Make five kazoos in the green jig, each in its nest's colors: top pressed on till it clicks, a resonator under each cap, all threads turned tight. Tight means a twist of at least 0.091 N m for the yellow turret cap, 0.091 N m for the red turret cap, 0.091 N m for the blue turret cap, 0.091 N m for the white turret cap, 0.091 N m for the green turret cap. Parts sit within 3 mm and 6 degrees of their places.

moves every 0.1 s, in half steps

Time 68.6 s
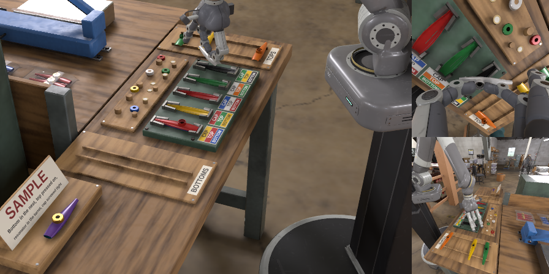C537 R508730657497600506455494589014t500479658i530606671m500516660r470604673e558589602

R478506367498422500500
R480508374498428500500i500497501r500503498
R482506388498436500500
R487504426498456500500i500496501
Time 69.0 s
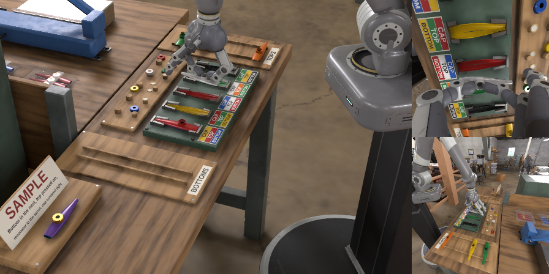C537 R503731625495600503410494544014t500479658i530599674m500516660r470605672e562585595

R493502463498478500500i500496502
R497502488
hold
R500500500
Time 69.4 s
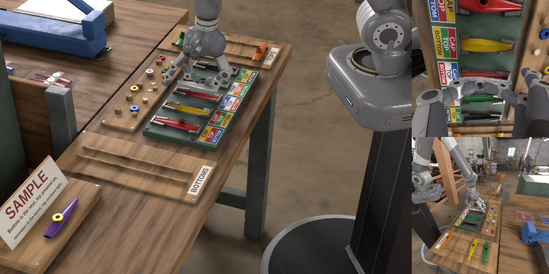C537 R502731620495600502406495534014t500479658i530595676m500516660r470605672e562585594

R500500500500500500500
hold
hold
R502510500
R502520498502500502500
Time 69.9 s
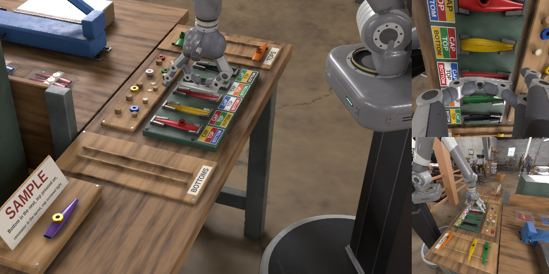C537 R502733620495600502406494534014t500479658i530595676m500516660r470605672e562586594

R500528498
R500528498
R500518500
R500510500
